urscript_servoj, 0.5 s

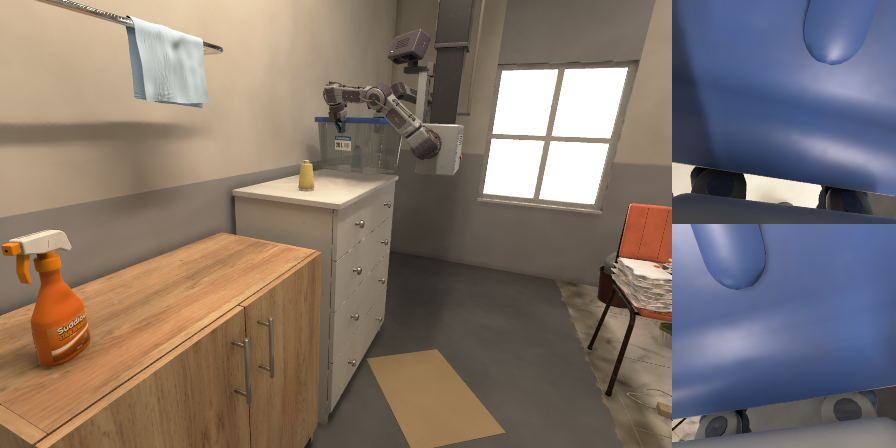R joints 158 37 60 105 62 -55 -82, 345 -142 1178, 12 34 -93, 94 -33 0, 0. L joints 140 12 18 57 -60 -90 -41, 437 123 1178, -12 -34 -93, -95 32 0, 0. Torso joints 463. Base. Camera -186 1646 1204, 37 -89 -28, -92 -39 3
servoj([2.7629, 0.6452, 1.0394, 1.8297, 1.0901, -0.9683, -1.4385]) # right
rq_move(255) # right
servoj([2.4400, 0.2050, 0.3220, 1.0029, -1.0425, -1.5673, -0.7161]) # left
rq_move(255) # left
set_torso([0.463])
set_base([0.000, 0.000, 0.0000])

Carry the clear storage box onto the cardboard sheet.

servoj([2.7559, 0.6415, 1.0505, 1.8257, 1.0758, -0.9621, -1.4274]) # right
servoj([2.4416, 0.2027, 0.3332, 1.0053, -1.0402, -1.5604, -0.7126]) # left
set_base([-0.079, 0.044, -0.1206])
